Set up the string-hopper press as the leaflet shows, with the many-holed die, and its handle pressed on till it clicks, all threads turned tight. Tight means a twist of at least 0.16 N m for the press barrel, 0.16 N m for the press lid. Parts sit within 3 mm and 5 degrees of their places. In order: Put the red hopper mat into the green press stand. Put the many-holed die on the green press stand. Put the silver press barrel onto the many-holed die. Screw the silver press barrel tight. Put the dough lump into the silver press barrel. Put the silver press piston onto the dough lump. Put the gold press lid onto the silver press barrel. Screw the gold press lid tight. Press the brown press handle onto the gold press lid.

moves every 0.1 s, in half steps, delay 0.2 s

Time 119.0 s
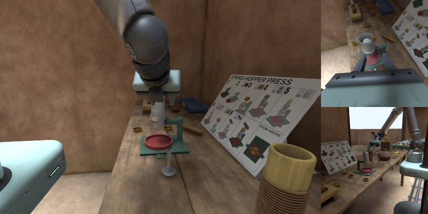C514 R502530359512565575599500485048e441422309

R511574426496494501500
R509558444497496500500
R503538465
R501518483497498500500
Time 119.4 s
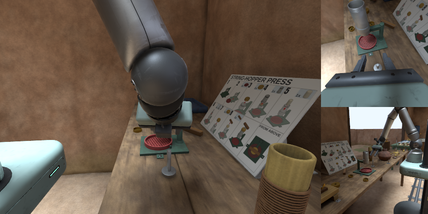C514 R504544344508566574599500489048e453428308

hold
R500500500500500500500
hold
hold
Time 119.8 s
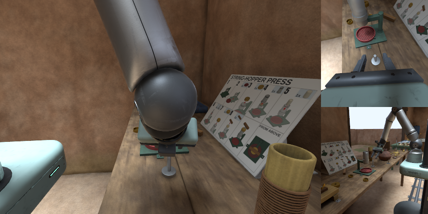C514 R504550339507567574600500491048e459431307

R502514514500500500491
R504530526500500500479
R504540523
R502540514
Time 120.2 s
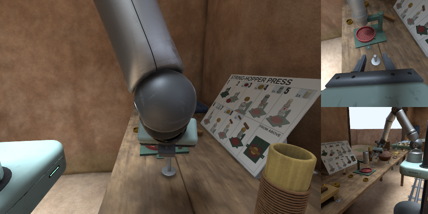C514 R504551340507567574600500491046e460431308

R502526506
R500510500
R499502499
hold
